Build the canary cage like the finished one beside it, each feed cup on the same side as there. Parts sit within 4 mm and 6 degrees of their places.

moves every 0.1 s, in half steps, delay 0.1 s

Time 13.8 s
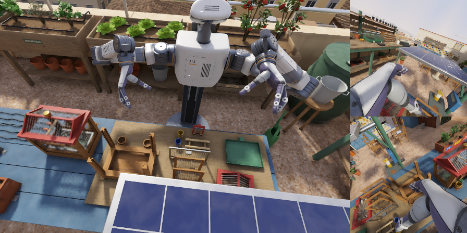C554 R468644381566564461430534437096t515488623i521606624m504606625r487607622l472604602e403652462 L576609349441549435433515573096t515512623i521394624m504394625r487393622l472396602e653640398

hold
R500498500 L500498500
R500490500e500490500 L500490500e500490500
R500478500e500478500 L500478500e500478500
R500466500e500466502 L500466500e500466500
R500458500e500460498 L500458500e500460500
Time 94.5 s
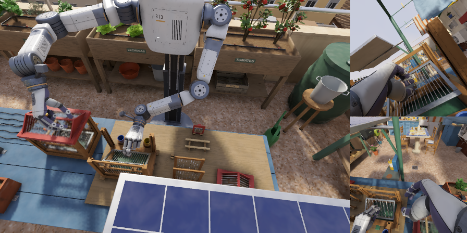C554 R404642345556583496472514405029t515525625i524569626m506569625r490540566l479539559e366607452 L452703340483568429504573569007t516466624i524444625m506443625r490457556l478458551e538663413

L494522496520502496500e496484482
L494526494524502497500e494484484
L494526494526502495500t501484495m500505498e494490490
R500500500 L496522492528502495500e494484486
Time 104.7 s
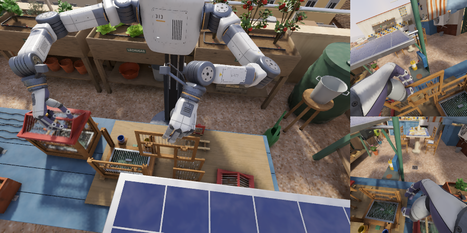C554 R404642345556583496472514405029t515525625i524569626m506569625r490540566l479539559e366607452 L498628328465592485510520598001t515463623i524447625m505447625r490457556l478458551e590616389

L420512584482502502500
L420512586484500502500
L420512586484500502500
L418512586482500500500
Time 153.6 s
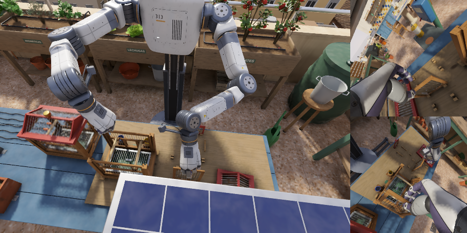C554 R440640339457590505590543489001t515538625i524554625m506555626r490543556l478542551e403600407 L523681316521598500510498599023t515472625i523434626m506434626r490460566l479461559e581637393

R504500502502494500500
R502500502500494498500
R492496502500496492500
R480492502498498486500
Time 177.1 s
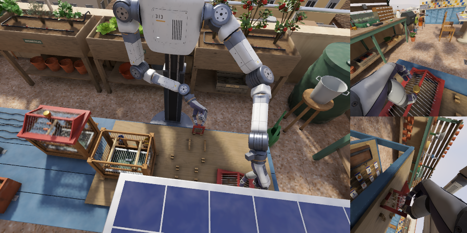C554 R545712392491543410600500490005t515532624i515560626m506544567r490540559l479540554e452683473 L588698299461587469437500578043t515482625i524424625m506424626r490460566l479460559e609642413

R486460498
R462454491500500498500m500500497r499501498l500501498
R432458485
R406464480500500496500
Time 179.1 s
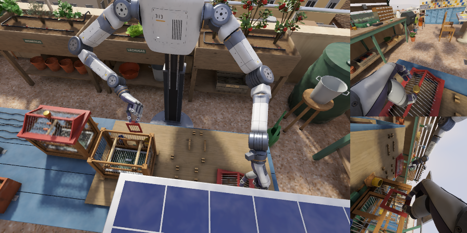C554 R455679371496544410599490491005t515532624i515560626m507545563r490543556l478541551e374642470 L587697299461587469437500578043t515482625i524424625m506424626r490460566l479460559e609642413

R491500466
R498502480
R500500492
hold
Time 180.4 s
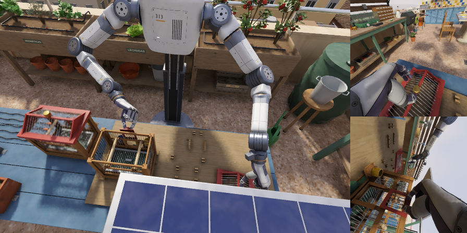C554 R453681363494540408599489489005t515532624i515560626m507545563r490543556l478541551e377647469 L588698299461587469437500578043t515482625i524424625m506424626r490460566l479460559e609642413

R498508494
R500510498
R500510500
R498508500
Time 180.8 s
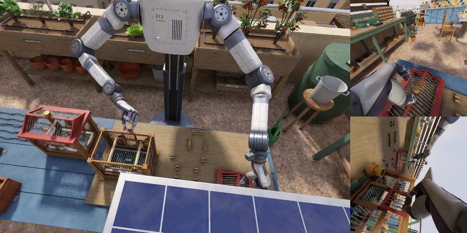C554 R453683362494540408599489489005t515532624i515560626m507545563r490543556l478541551e378649469 L588698299461587469437500578043t515482625i524424625m506424626r490460566l479460559e609642413

R494506500
R492504500
R492504500
R496504500500500504500
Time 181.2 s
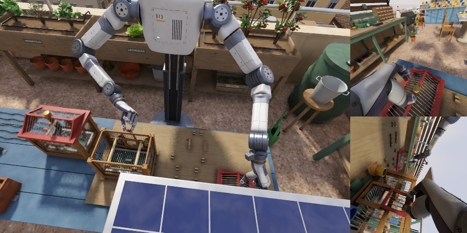C554 R452684362494539408599489489005t515532624i515560626m507545563r490543556l478541551e378649469 L588698299461587469437500578043t515482625i524424625m506424626r490460566l479460559e609642413

R500508500502500506500
R504508498502500506500
R504510498504500506500
R508510498504500508500
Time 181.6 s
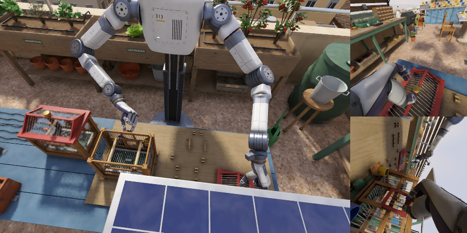C554 R452686362493540409599493489005t515532624i515560626m507545563r490543556l478541551e378648467 L588698299461587469437500578043t515482625i524424625m506424626r490460566l479460559e609642413

R508508498506502508500
R510508498506502508500
R508508498504500506500
R504506498502500504500
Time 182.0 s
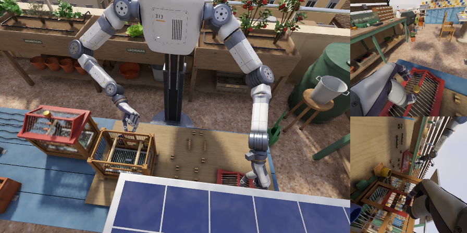C554 R454687362490543410599499488005t515532624i515560626m507545563r490543556l478541551e378647464 L588698299461587469437500578043t515482625i524424625m506424626r490460566l479460559e609642413

hold
hold
hold
hold
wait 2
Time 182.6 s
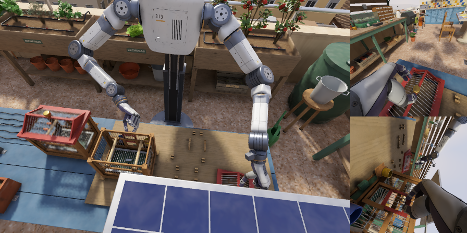C554 R454688362489543410599499488005t515532624i515560626m507545563r490543556l478541551e378647463 L588698299461587469437500578043t515482625i524424625m506424626r490460566l479460559e609642413

R502498500t503515496l500501500
hold
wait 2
R500504498
R500510498
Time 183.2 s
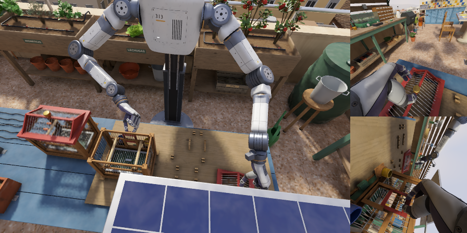C554 R454687362489543410599499488005t515532625i515560626m507545563r490543556l478542551e378647463 L588698299461587469437500578043t515482625i524424625m506424626r490460566l479460559e609642413

R500520500502500500500
R500528500
R500534500504500500500
R498536500
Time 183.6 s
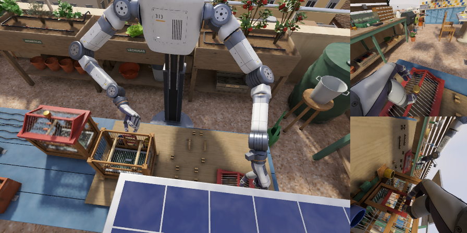C554 R454692362489544411599499488005t515532625i515560626m507545563r490543556l478542551e380649463 L588698299461587469437500578043t515482625i524424625m506424626r490460566l479460559e609642413

R498534500
R500528502t501511497i502488496
R500518502t500504499i500496499
R500512500t500499500i500501500
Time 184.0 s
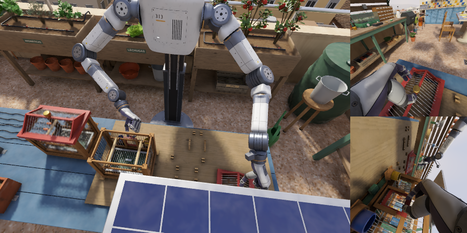C554 R454698362489545411599500488006t515532625i515560626m507545563r490543556l478542551e382652464 L588698299461587469437500578043t515482625i524424625m506424626r490460566l479460559e609642413

Rt500497500i500503500
Rt500495500i499505500
Rt500487499i499514499m500501503r500498504l501498502
Rt500491499i500511499m500499504r500499504l500499503
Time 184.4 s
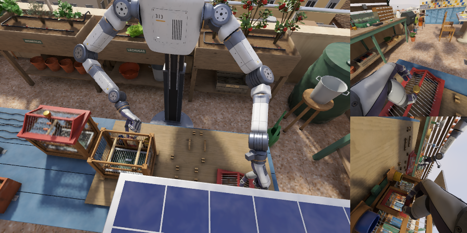C554 R454699362489545411599500488013t515527625i515565626m507545563r490543556l478542551e382652465 L588698299461587469437500578043t515482625i524424625m506424626r490460566l479460559e609642413

Rt500495500i500506500m500499508r500498507l501498505
Rm500499508l500499503
Rt500501500i500499500r500500503l501498503 L500502500
Rr500500502l501499503 L496510498
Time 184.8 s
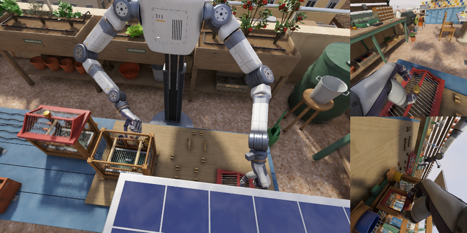C554 R454699362489545411599500488024t515520625i515574626m507544572r490540563l478540556e382652465 L588698299461587469437500578043t515482625i524424625m506424626r490460566l479460559e609642413

Rr500500502 L494520494
Rm500500501r500500502 L490532492
Rr500500501l500500501 L488538490
L488538492
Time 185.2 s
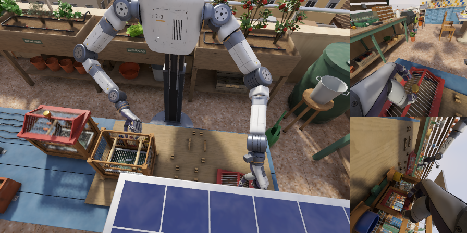C554 R454699362489545411599500488023t515521624i515573625m507544574r490541566l479539559e382652465 L586702297461587469437500578043t515482625i524424625m506424626r490460566l479460559e605644411

L490530492t500493500i500505500m500505500
L494522494
L496516496t500494500i500505500m500505500
L498508498t500495500i500504500m500505500
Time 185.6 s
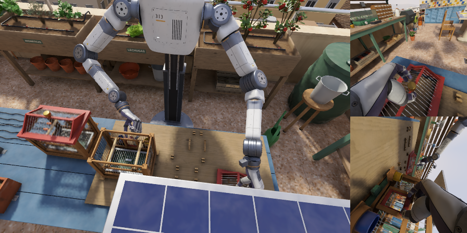C554 R454699362489545411599500488022t515521624i515573625m507544574r490540566l479539559e382652465 L585708296461587469437500578033t515476625i524428625m506428626r490460566l479460559e601646410

Lt500496500i500504500m500505500
Lt500496500i500504500m500506500
Lt500500499i500504500m500506500
Lt500501500i500504500m500506500
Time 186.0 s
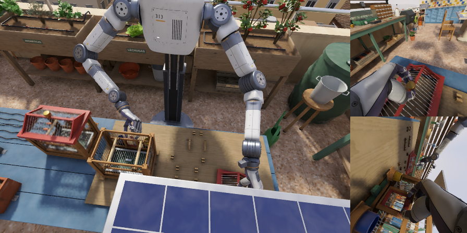C554 R454699362489545411599500488022t515521624i515573625m507544574r490540566l479539559e382652465 L584709296461587469437500578023t515472625i524433625m506435626r490460566l479460559e600646409

Li500505500m500501499
Li500505500
Li500505500
Lt501493498i499502499m500504499
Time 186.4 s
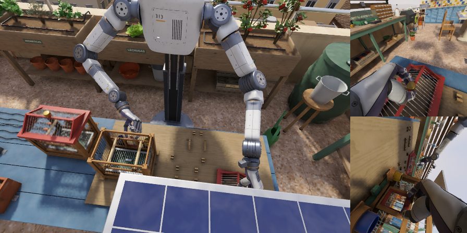C554 R454699362489545411599500488022t515521624i515573625m507544574r490540566l479539559e382652465 L584709296461587469437500578022t515474625i524438626m506437625r490460566l479460559e600646409

Lt501486496i499503498m500507498r500500497l500500498
Lt502483496i499505498m500507498
Lt501486496i499506498r500500497l501500497
Lr500500497
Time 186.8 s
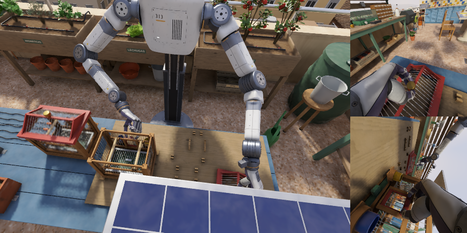C554 R454699362489545411599500488022t515521624i515573625m507544574r490540566l479539559e382652465 L584709296461587469437500578019t515472624i524437625m506438625r490460563l479460557e600646409

L500496500i499507498l500500498
L500488500t501487497r500500497l500500498
R500496506 L500474500
R502492516 L500456500t502486496m499507497r500500497l500499498e522482502
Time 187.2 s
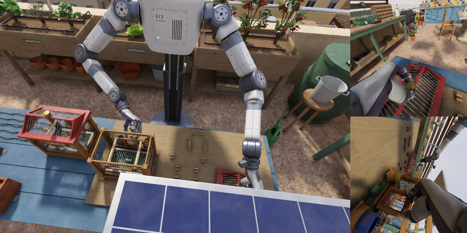C554 R454699362489545411599500488022t515521624i515573625m507544574r490540566l479539559e382652465 L584707296461587469437500578019t514472624i524438625m507438625r491460560l479460554e601646410

R503484534 L492444502t502484496i498508498m499508497l500499498e526478503
R503480554 L482436508500506500500t502482494i498509497m499509496r499499498l500499498
R498478574 L466436513500512500500t503481494l500499498
R494484588 L450432519498518500500m500509496r500499499
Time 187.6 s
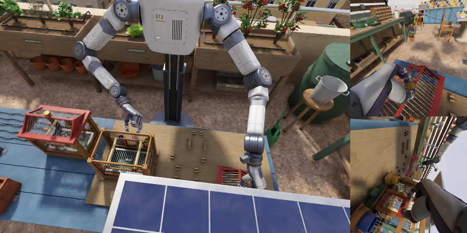C554 R454695372489545411599500488023t515521624i515573625m507544574r490540566l479539559e379651472 L581695297460587470440500580018t515471624i524438625m505439625r490459557l478459552e607641411

R490490594 L429430525498524502500r500499499
R488496590 L419430528498528502500
R491498572 L413430528498528500500
R495500548 L413432528498528500500t502481494r500498499
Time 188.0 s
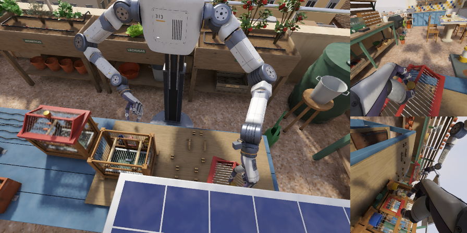C554 R452694389489545411599500488023t515521624i515573625m507544574r490540566l479539559e377648489 L565681302455586476455501589018t515471624i524438625m506439625r490458556l478458551e610639412

R496500524 L411432526498530500500e502478488
R498500508 L413432526498530500500e500476484
L413432528498530500500
L413432530500530500500
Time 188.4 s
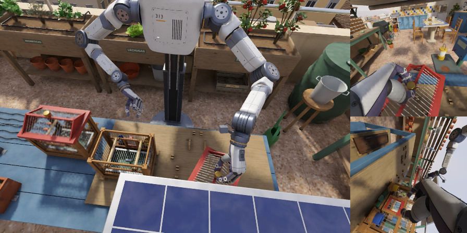C554 R452694392489545411599500488023t515521624i515573625m507544574r490540566l479539559e377647493 L547668308452586484474503596018t515471624i524438625m506439625r490457556l478458551e610635409

L411430528498530500500
L411430528498528502500
L411436528498530502500
L409440530498530500500
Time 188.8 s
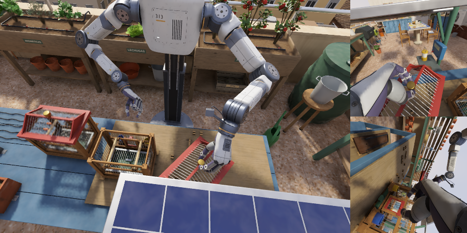C554 R452694392489545411599500488023t515521624i515573625m507544574r490540566l479539559e377647493 L529654314449586493494504600018t515471624i524438625m506439625r490457556l478458551e606632404

L405452530498532500500t501482494
L399464532498532500500e459488467
L397478532498534500500e455490467
L393488534498536500500
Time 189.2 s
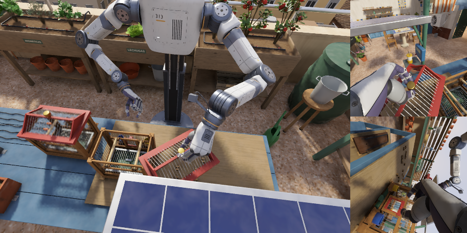C554 R452694392489545411599500488023t515521624i515573625m507544574r490540566l479539559e377647493 L509647321449586503517506598018t515471624i524438625m506439625r490457556l478458551e598630397

L391496536498536500500
L391498536498536502500
L391500536498536502500
L391498536498536500500
